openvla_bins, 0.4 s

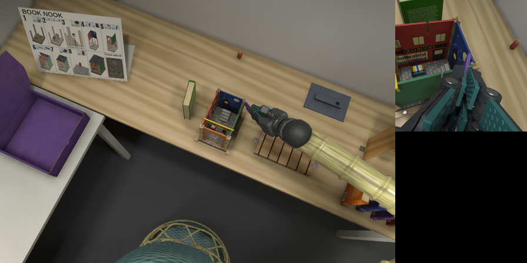R 208 -68 1142, -38 -33 87, 82 -55 16, 3. Base. Camera 1332, 0 -29 -96

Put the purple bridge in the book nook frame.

94 101 95 129 106 59 0 128 128 128
